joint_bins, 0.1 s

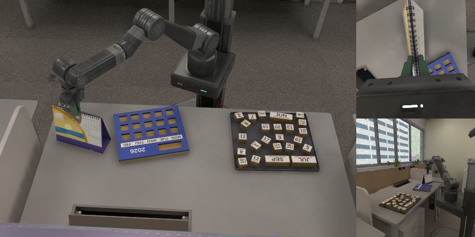R joints 20 59 29 0 92 -114, 700 -307 191, 0 0 -100, -100 -7 0, 13. Torso joints 411. Base. Camera 1607 509 1448, -61 -25 -75, -39 92 1

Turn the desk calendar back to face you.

128 128 128 128 128 128 80 128 128 128 128
